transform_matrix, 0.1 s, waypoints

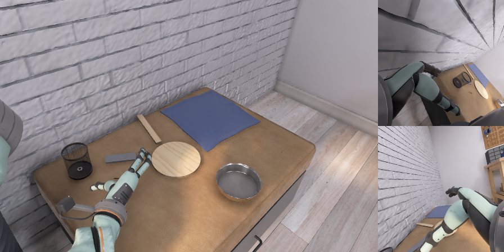R 312 -369 249, 86 40 -33, 50 -78 36, 81, tips 13 -30 91, 18 107 92, 3 109 92. L 313 73 182, 21 -95 -25, -90 -28 33, 81, tips 13 10 103, 18 -89 104, 3 -89 105. Camera -125 -513 731, 78 -3 -62, 0 -100 5
right matrix: 0.113 0.503 0.857 0.312 0.476 -0.784 0.398 -0.369 0.872 0.363 -0.328 0.249; gripper: 0.081; thumb: 0.013 -0.030 0.091; index: 0.018 0.107 0.092; middle: 0.003 0.109 0.092
left matrix: 0.382 -0.900 0.209 0.313 -0.155 -0.285 -0.946 0.073 0.911 0.329 -0.248 0.182; gripper: 0.081; thumb: 0.013 0.010 0.103; index: 0.018 -0.089 0.104; middle: 0.003 -0.089 0.105

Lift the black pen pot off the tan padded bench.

right matrix: 0.054 0.667 0.743 0.352 0.455 -0.679 0.576 -0.347 0.889 0.307 -0.340 0.205; thumb: 0.013 -0.025 0.094; index: 0.018 0.103 0.095; middle: 0.003 0.104 0.096
left matrix: 0.383 -0.900 0.210 0.313 -0.151 -0.285 -0.947 0.073 0.911 0.331 -0.245 0.182
